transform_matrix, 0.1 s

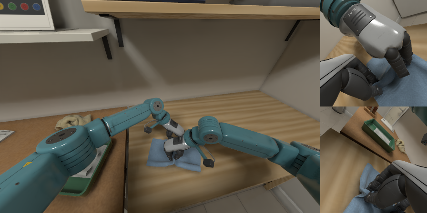R 417 -117 35, 0 0 -100, 40 91 0, 0, tips 15 35 125, 22 49 125, 2 49 126. L 490 -150 37, 1 0 -100, 40 92 1, 0, tips 14 -37 125, 20 -51 126, 4 -50 125. Base. Head -12 38. Camera 201 -18 501, 77 -16 -62, -21 -98 0
right matrix: -0.914 0.405 0.000 0.417 0.405 0.914 0.001 -0.117 0.000 0.001 -1.000 0.035; gripper: 0.000; thumb: 0.015 0.035 0.125; index: 0.022 0.049 0.125; middle: 0.002 0.049 0.126
left matrix: -0.915 0.403 0.007 0.490 0.403 0.915 0.005 -0.150 -0.004 0.007 -1.000 0.037; gripper: 0.000; thumb: 0.014 -0.037 0.125; index: 0.020 -0.051 0.126; middle: 0.004 -0.050 0.125
base: 0.000 0.000 0.000
head: -0.209 0.664

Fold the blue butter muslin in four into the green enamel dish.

right matrix: -0.914 0.405 -0.002 0.417 0.405 0.914 0.002 -0.117 0.003 0.001 -1.000 0.055; thumb: 0.019 0.067 0.110; index: 0.018 0.029 0.115; middle: 0.005 0.037 0.120
left matrix: -0.915 0.404 0.006 0.490 0.404 0.915 0.004 -0.150 -0.004 0.006 -1.000 0.056; thumb: 0.019 -0.069 0.110; index: 0.019 -0.030 0.116; middle: 0.005 -0.040 0.120
head: -0.212 0.664
